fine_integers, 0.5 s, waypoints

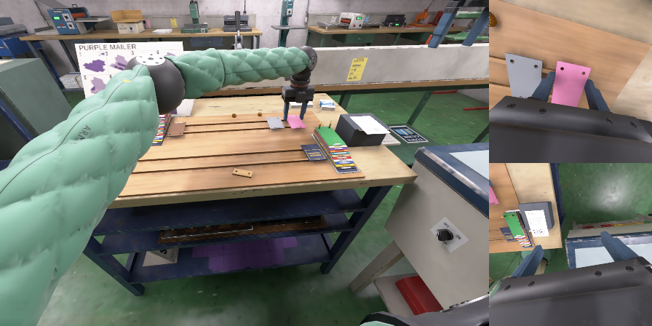R 599 -718 308, 0 0 -100, 0 -100 0, 110. L 798 -396 28, 0 0 -100, -13 -99 0, 57. Camera 143 -29 400, 74 -18 -65, -24 -97 0
59877,-71841,30837,-31396,8,22,11000,79834,-39555,2849,-31317,2109,-3,5739

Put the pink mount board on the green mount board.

59818,-71835,30877,-31386,6,30,11000,74994,-41199,8927,-31312,2110,5,5343
